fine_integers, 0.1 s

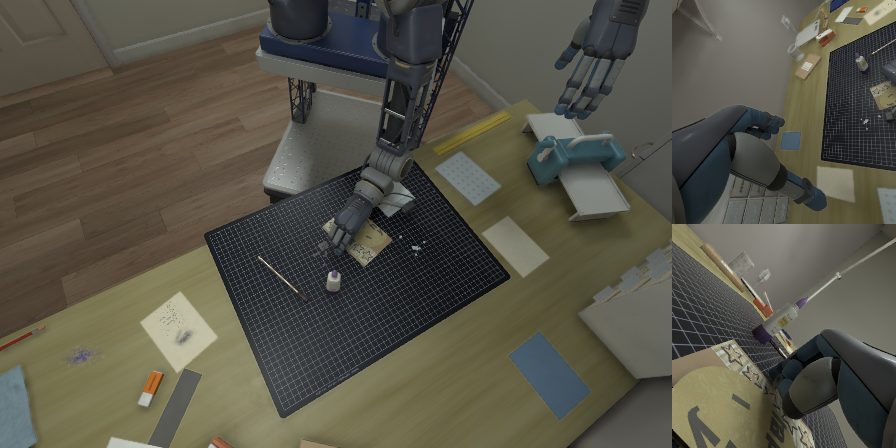R 709 113 11, 52 -20 -83, 77 -29 56, 0, tips 18 37 67, 15 42 105, 5 37 63, -9 34 56. L 532 373 355, 0 0 -100, -100 0 0, 81, tips 13 10 103, 18 -89 104, 3 -89 105, -11 -90 102. Camera 1008 152 666, -47 -9 -88, -26 97 5
70931,11329,1079,21513,14837,4521,0,1810,3716,6744,1456,4151,10507,485,3687,6266,-884,3411,5609,53179,37308,35537,22205,-22194,-15,8060,1259,1026,10333,1776,-8897,10428,337,-8946,10526,-1057,-9013,10209

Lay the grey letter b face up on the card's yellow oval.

70001,10705,1076,21738,14443,4383,0,1807,3729,6743,1465,4087,10516,482,3648,6333,-886,3410,5599,53179,37305,35542,22209,-22200,-8,8060,1259,1026,10332,1776,-8897,10428,337,-8946,10526,-1057,-9013,10209
